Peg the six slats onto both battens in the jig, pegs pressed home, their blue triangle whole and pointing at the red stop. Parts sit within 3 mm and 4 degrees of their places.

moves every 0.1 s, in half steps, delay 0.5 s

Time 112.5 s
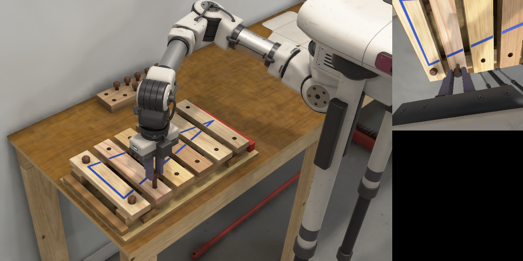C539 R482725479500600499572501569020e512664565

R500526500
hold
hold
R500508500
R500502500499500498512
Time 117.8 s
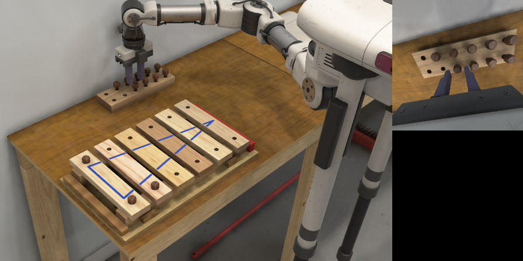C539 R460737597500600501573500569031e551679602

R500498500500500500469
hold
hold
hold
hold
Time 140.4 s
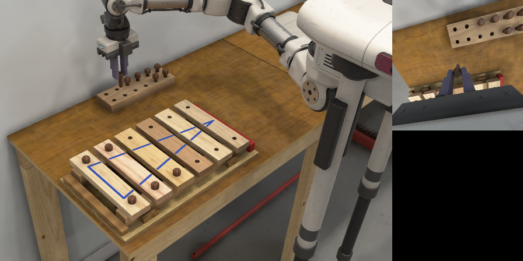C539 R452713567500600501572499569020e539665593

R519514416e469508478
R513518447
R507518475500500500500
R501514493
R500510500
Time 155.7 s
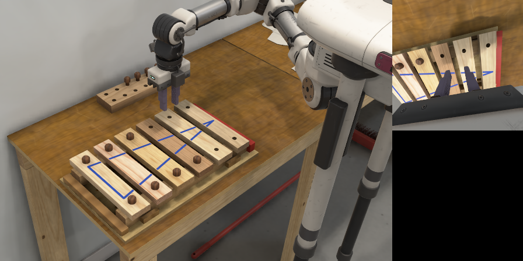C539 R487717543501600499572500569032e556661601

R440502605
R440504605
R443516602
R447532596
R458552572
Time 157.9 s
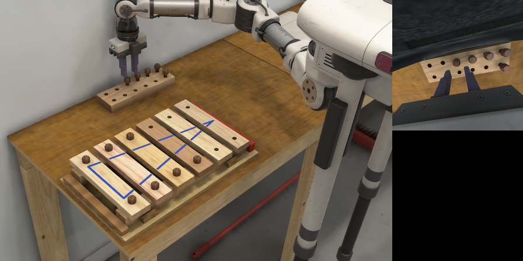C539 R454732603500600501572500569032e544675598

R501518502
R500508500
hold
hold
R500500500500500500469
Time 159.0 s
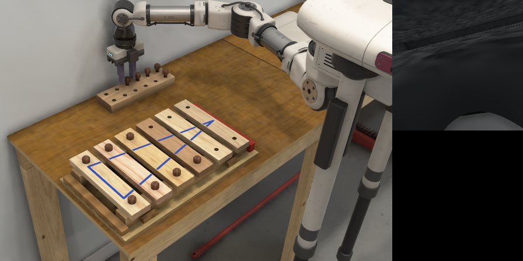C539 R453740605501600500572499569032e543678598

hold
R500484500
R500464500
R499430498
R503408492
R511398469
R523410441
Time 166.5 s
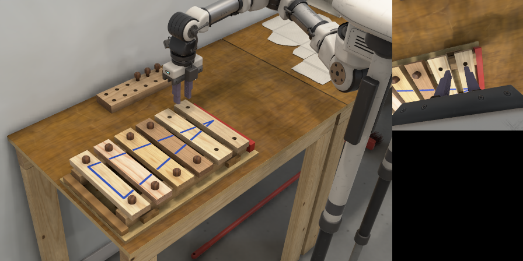C539 R497725559501600500572499569031e566665618

R493500531
R486500560
R481502584
R477502605
R474502615
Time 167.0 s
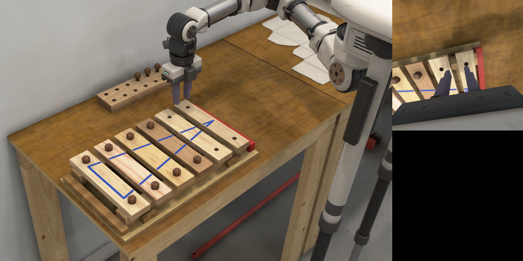C539 R497725559502600500572499569031e565665617

R472500620501500502500
R470502621
R470502621
R471506618
R474514608
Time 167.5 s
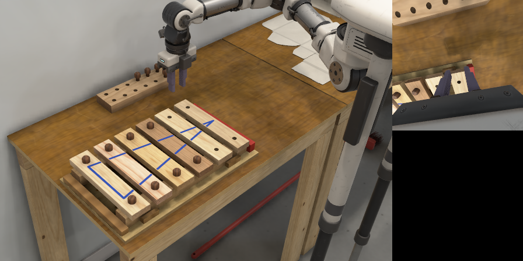C539 R492726581502600500572499569031e572667621

R477522592
R485526558501500502500
R492526527
R497518508
R499510503
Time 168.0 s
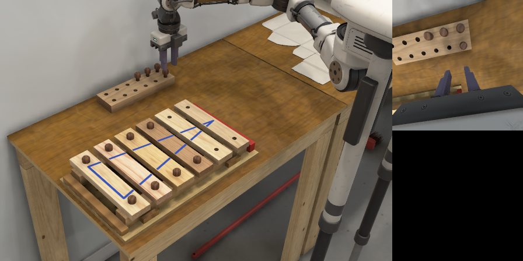C539 R485726608501600500572499569031e575669623

hold
hold
hold
R499512498
R499526498
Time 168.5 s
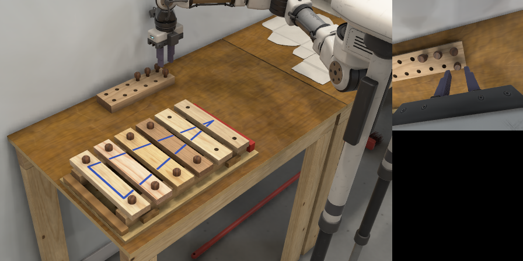C539 R483732619500600500572500569031e573672623

R499534498
R500532500
R500524500
R500516500
R500508500
hold
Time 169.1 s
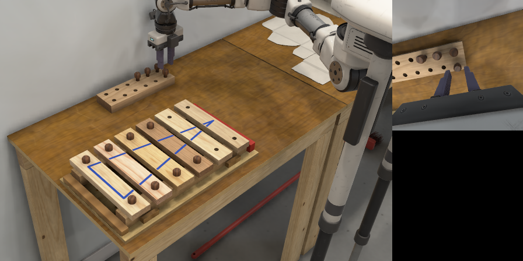C539 R483735619500600500572500569031e573674623

hold
R500500500500500500469
hold
hold
hold
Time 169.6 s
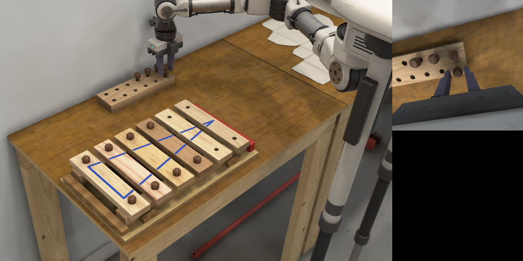C539 R483740619500600500572500569031e573676623

hold
hold
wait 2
R500488500
R500474500
R501450497
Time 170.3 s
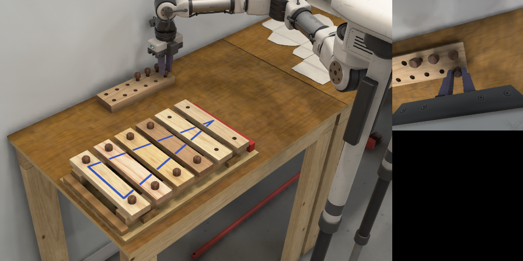C539 R483740619500600500572500569019e573676623

R502430495
R509410479
R516404461
R526418433
R535442412
R541470396
R543488391
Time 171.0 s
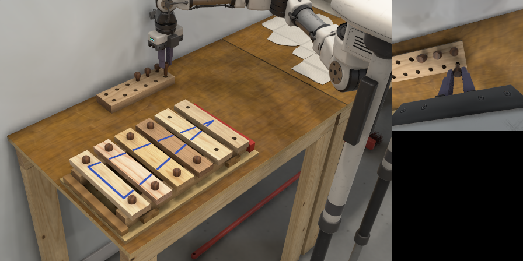C539 R483731618500600500572500569019e574672623

R543498389499500498500
R543502389
R542502387
R544502387
R542502387
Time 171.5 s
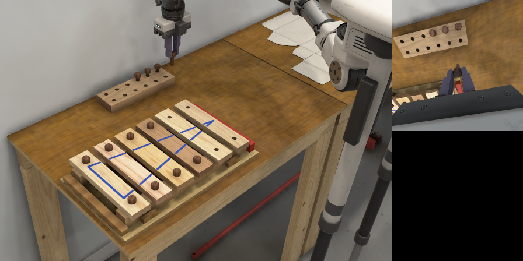C539 R491713598500600501572500569019e578661623

R543502389
R543500389500500500500
R543500389
R543500389
R543502389
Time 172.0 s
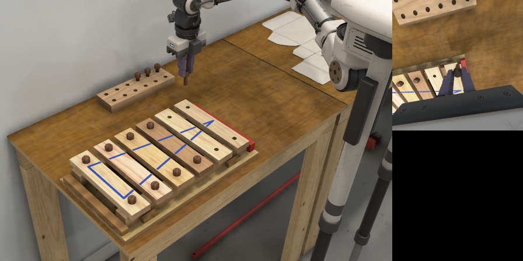C539 R500713573500600501572499569019e577658621

R541502390
R542504392e433502454
R536508405e430526457
R529514423
R517518452
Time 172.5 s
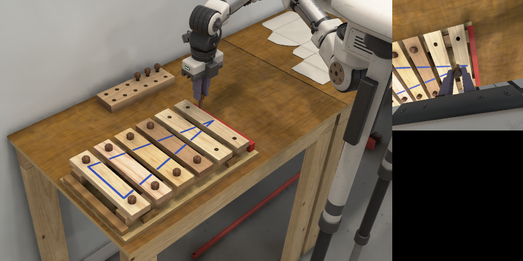C539 R511713545500600501572499569019e567654615

R510518476
R504512494
R500508500
hold
hold
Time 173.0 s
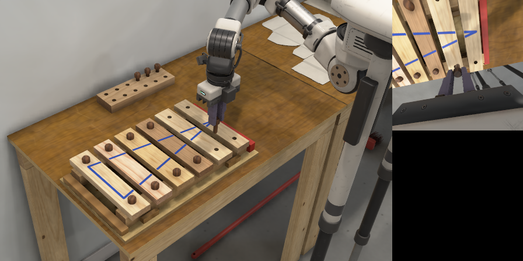C539 R520715520500600501572499569019e552655604

R500500500
hold
hold
R498514496498500501500
R497526493
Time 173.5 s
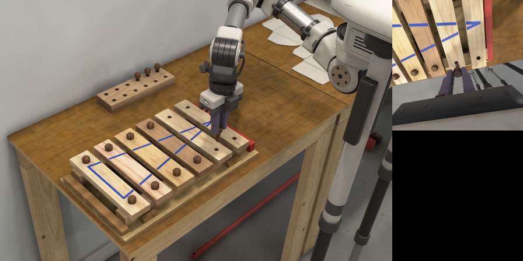C539 R522718517500600501572499569019e550655603

R498532494498500501500
R499528498
R500524500
R500524500
R500532500
R500540500
R500542500
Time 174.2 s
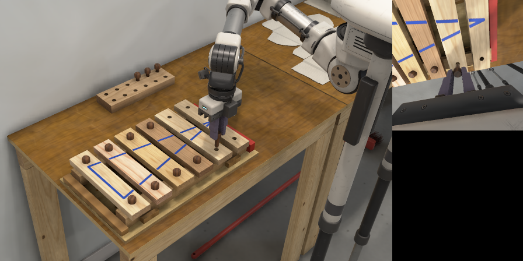C539 R521723516500600499572500569019e548658603

R500540500
R500536500
R500526500
hold
hold
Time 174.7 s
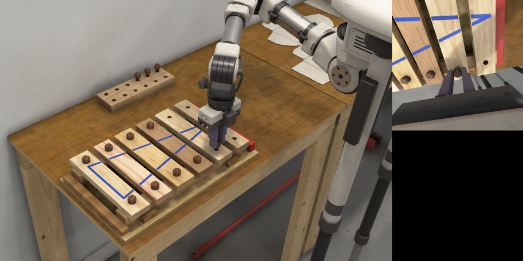C539 R521730516500600500572500569019e547661603

hold
R499508498
R499500498500500500512
hold
hold
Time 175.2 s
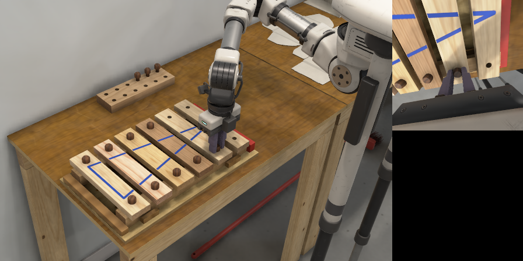C539 R521734516500600500572501569019e547663602

R500498500
hold
hold
hold
R500490500
R500476500
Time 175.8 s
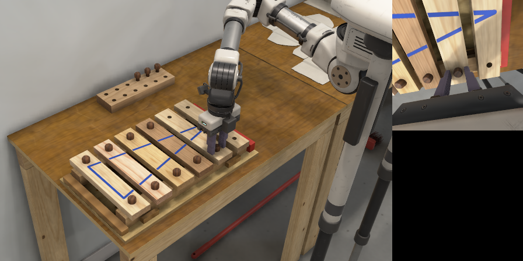C539 R521734515499600500572500569031e546663602

R499452503
R493434509
R477434538
R457448568
R443468593
R437484600
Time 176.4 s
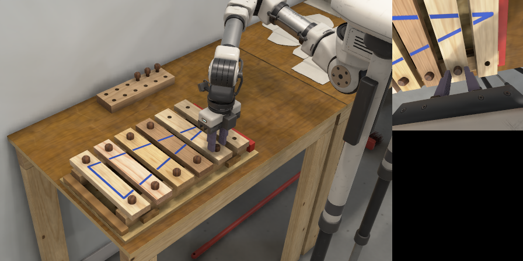C539 R521731515500600500572501569031e547662602

R436496602
R436500602
R436500602
R435500603
R435500603502500499500
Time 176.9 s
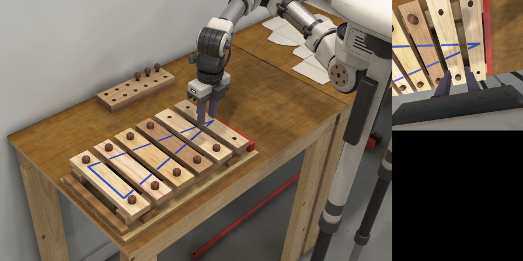C539 R512718530500600499572501569031e556658609

R436500600
R436500600
R436500600
R435500603
R434500601
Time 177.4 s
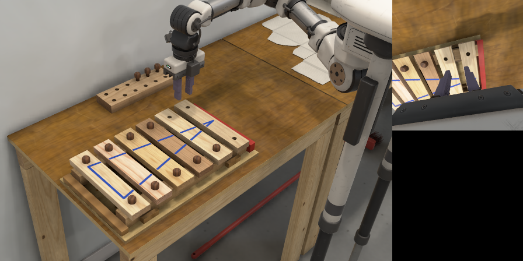C539 R496717556500600499572501569031e564662616

R434500601
R436504600
R437518598
R440534590
R454554567
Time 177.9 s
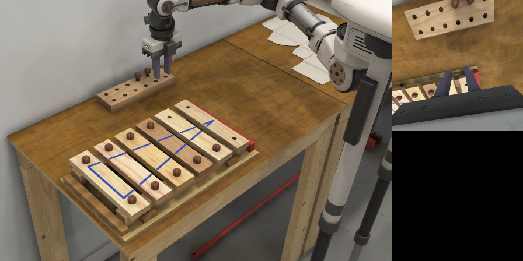C539 R478717584500600500572500569031e563665616

R469564541
R485552517
R493534505
R497516499
R499510498
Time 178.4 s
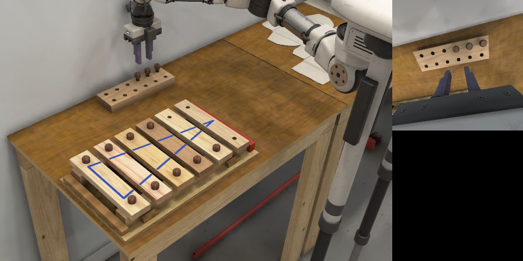C539 R465722606501600500572500569031e556668612

hold
hold
hold
R494502507
R488506514
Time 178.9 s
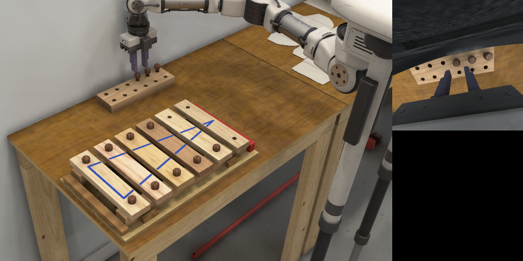C539 R462732610500600501572499569031e553674611

R488516512
R492524508
R497530503
R499530503
R500524500
R500516500
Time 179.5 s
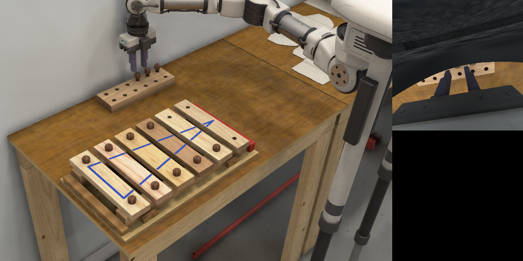C539 R461733611500600501572499569031e552675610

R499506498498502501500
R500502500
R500500500
R500500500500500500469
hold
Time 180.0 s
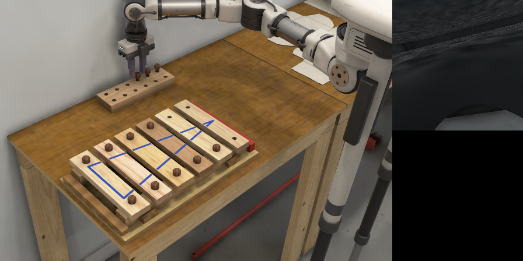C539 R460739612500600501572499569031e551678609

hold
hold
hold
hold
hold
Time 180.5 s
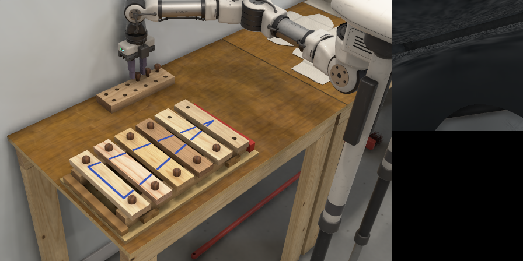C539 R460740612500600500573500569031e551679609

hold
R500486500
R500468500
R502438499
R504416494
R513402475
R523404451501498497500
R535428423
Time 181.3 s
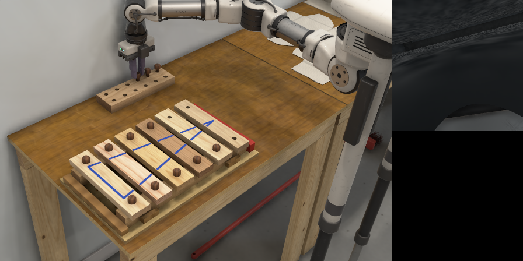C539 R460739612500600500573500569019e551678609

R544454404
R551480392
R553492389
R552500385
R552502385
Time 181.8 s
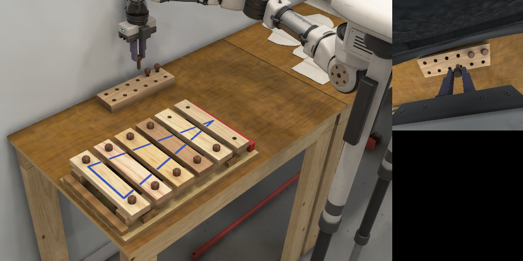C539 R462719607500600500573500569019e553668610

R550502386
R551504388498500501500
R547508394
R542514409
R529518438
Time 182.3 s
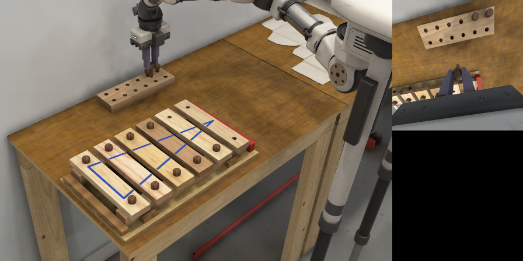C539 R476713578500600501572499569019e559662613

R515520468
R504516490
R501510497
hold
hold
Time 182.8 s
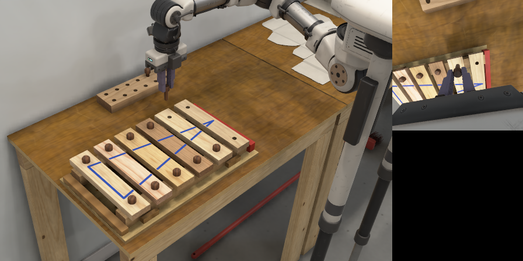C539 R486714554500600500572500569019e557661611

hold
R498516501
R498530501499500503500
R498536501
R500528500
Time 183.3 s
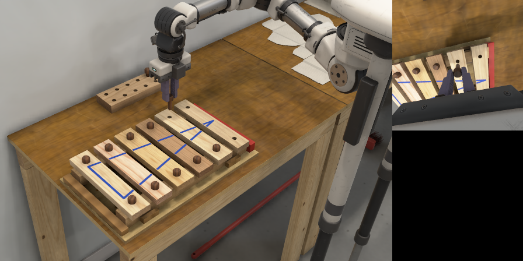C539 R488717550500600500572500569019e556662611

R500526500
R500526500
R500532500
R501538502
R500542500
R500542500
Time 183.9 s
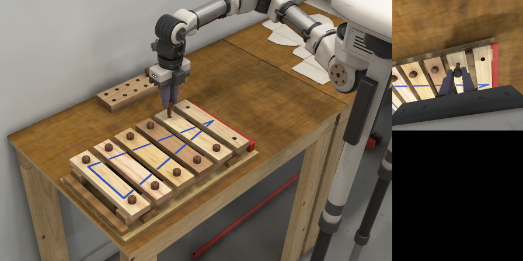C539 R488724550499600499572501569019e556665612

R500536500
R500526500
R500518500
hold
hold
